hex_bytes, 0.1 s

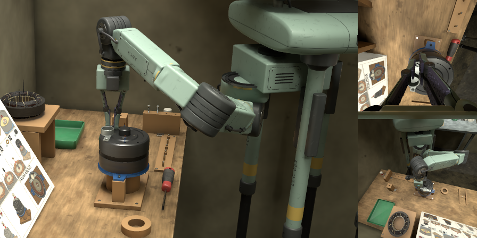R -142 585 1477, 0 100 0, 100 0 9, 8. Base. Camera 768, 2 36 93, 100 -6 0

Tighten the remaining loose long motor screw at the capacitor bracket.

7FD811800804801A77F16800800800
